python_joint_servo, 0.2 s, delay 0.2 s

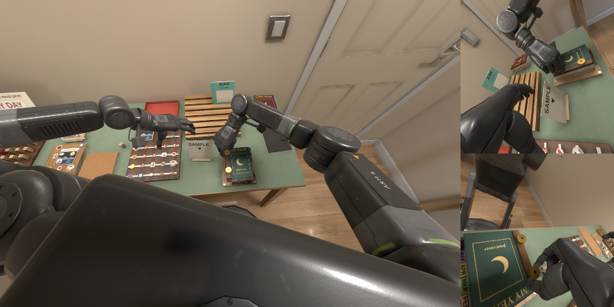R joints 64 -7 -88 53 104 -82 -98, 355 128 78, 0 0 -100, -89 45 0, 10, tips 16 29 124, 16 63 125, 6 45 63, -10 41 57, -22 41 51. L joints 95 94 -121 128 79 -34 -9, 308 315 162, 0 0 -100, -73 68 0, 96, tips 15 23 117, 21 -117 118, 4 -118 119, -13 -118 115, -28 -115 94. Torso joints 396. Base. Head 17 62. Camera 53 23 669, 45 13 -88, 29 -96 0
right.servo_j([1.125, -0.128, -1.540, 0.925, 1.820, -1.426, -1.702])
right.gripper.move(0.010)
right.move_thumb(0.016, 0.029, 0.124)
right.move_index(0.016, 0.063, 0.125)
right.move_middle(0.006, 0.045, 0.063)
right.move_ring(-0.010, 0.041, 0.057)
right.move_little(-0.022, 0.041, 0.051)
left.servo_j([1.653, 1.641, -2.105, 2.241, 1.374, -0.586, -0.163])
left.gripper.move(0.096)
left.move_thumb(0.015, 0.023, 0.117)
left.move_index(0.021, -0.117, 0.118)
left.move_middle(0.004, -0.118, 0.119)
left.move_ring(-0.013, -0.118, 0.115)
left.move_little(-0.028, -0.115, 0.094)
torso.move(0.396)
base.move(0.000, 0.000, 0.000)
head.move(0.295, 1.081)

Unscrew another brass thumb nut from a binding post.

right.servo_j([1.108, 0.019, -1.540, 1.162, 1.766, -1.182, -1.308])
right.gripper.move(0.013)
right.move_thumb(0.016, 0.027, 0.124)
right.move_index(0.015, 0.066, 0.125)
right.move_middle(0.006, 0.044, 0.065)
right.move_ring(-0.009, 0.040, 0.058)
right.move_little(-0.021, 0.041, 0.052)
left.servo_j([1.654, 1.639, -2.105, 2.244, 1.369, -0.587, -0.156])
left.move_index(0.021, -0.117, 0.117)
left.move_middle(0.004, -0.118, 0.118)
